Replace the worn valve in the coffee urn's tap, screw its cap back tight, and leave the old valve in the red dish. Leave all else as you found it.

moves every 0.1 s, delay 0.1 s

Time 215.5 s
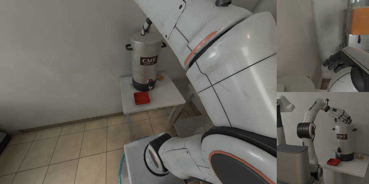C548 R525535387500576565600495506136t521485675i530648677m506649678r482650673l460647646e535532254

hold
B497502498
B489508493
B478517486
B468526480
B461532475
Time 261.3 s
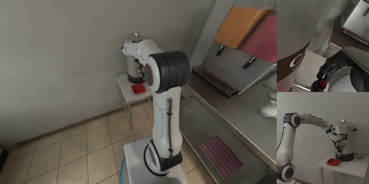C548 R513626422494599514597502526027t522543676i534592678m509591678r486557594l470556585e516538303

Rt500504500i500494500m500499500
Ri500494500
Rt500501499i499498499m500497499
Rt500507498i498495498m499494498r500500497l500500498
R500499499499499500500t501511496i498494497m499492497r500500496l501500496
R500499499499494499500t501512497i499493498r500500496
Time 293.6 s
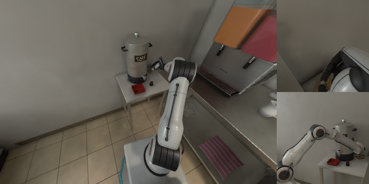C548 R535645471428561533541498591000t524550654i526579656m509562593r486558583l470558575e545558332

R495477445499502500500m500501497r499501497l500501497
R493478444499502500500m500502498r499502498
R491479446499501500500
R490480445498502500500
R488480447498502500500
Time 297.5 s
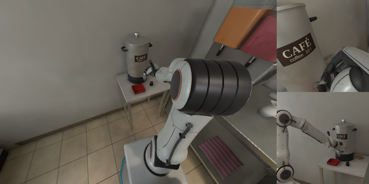C548 R512625425435562543554498584000t524550654i526579656m509564589r486560579l469559572e528531283

R499501500
R500502499
R501503499
R500499499
R500499500t500503500i500496498r500501500
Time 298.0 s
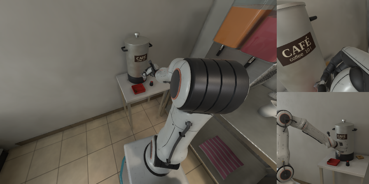C548 R512626425435562543554498584000t525550654i527579656m509564589r486560579l469559572e528531283

hold
hold
hold
hold
hold
R501498499501500500500
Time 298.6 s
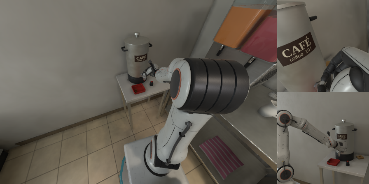C548 R512626425435562543554498584000t524549655i526579656m509564589r486561579l469559572e528531283

hold
R500497498501500501500
R500497498502500501500
R500498497502500501500
R500499498502500501500
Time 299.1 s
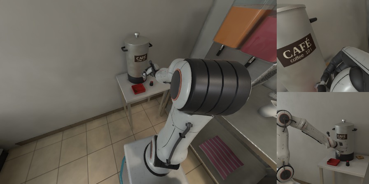C548 R512625424434560545554497584000t524549655i526578656m509564589r486561579l469559572e528531282

R500499499501500501500
hold
hold
hold
R499501500
R499502501
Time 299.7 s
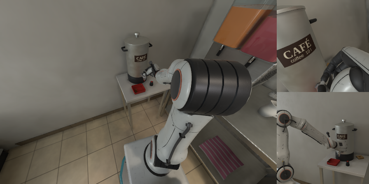C548 R512625424434560546554496584000t524549655i526578656m509564589r486561579l469559572e528531283

R499502501
R499501501
R500501501
R500502501
R500503500
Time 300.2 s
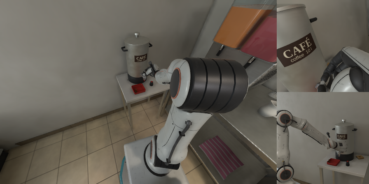C548 R512626425434559546554496584000t525549655i526578656m509564589r486561579l469559572e528532284

R500499500
hold
hold
Rt501504498
hold
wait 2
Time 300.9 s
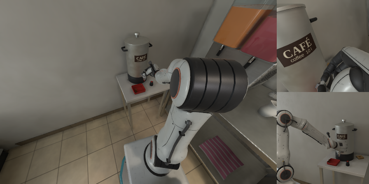C548 R512625425434560545554496584000t525549655i526578656m509564589r486561579l469559572e528532284

R501499499499500500500
R501498498498500501500
R502497498498500501500
R503498498498500501500
R502499498
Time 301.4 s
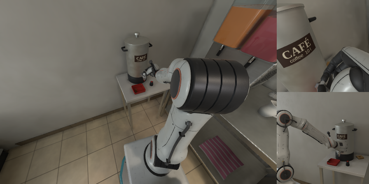C548 R512625425433560544554499584000t525549655i526578656m509564589r486561579l469559572e528531283

R501499498499500500500
hold
hold
hold
R500500500
R500501501
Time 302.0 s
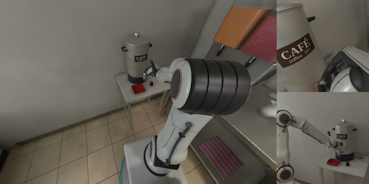C548 R512625425433560543554501584000t525549655i526578656m509564589r486561579l469559572e528531283

R499502501
R499502501
R499502501
R500502501
R500502500
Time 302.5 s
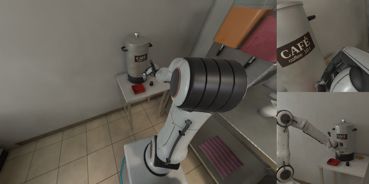C548 R512626425433561543554501584000t525550655i526578656m509564589r486561579l469559572e529532284

R500502500
R500503499
R501504499
R501504499
R500504499
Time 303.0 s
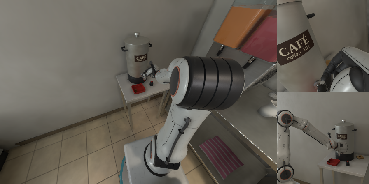C548 R512629425433560543554501584000t525550655i526578656m509564589r486561579l469559572e529532286

R500504499
R500505499
R500505499
R500505499
R500505500
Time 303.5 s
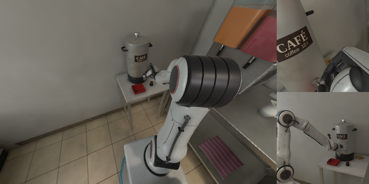C548 R512631425433560543554500584000t525550655i526578656m509564589r486561579l469559572e529532287

R501505500
R501503500
R500499499
hold
hold
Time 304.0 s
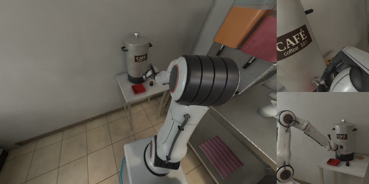C548 R512632425433561543554500584000t525549654i526578656m509564589r486561579l469559572e529532288

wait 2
Rt499504499i501497499
Rt499502499i500498499
R500499500500499500500t501500500i500499500
R500500500500498500500t501499500i500501500
Rt501498500i500502500
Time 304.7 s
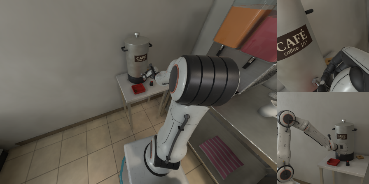C548 R512632425433561543554501584001t525549655i526579656m509564589r486561579l469559572e529532288

R502499499t500498500i500503500
R504498497500501500500t499497500i499503500
R508496494500502500500t499492500i499510500m500499506r500500504l501498505
R514494490t498488500i498515500m500498510r500499506l500498505
R518494488i498514500m500499512r500495507l501497508
